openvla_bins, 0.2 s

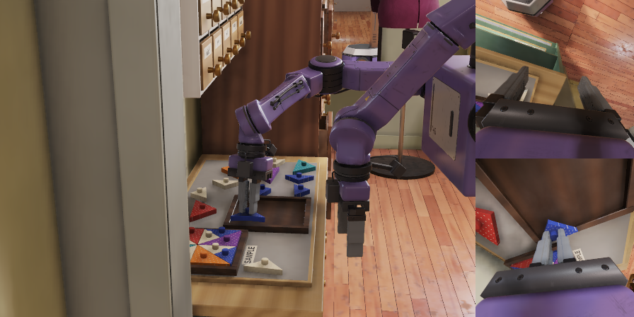R 24 116 1620, -6 99 13, 93 10 -36, 15. L 211 150 1294, 2 95 31, 2 31 -95, 94. Base. Camera 666, -2 -95 -31

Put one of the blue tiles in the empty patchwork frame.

128 131 129 128 128 128 35 128 128 128 128 128 128 255 128 128 128
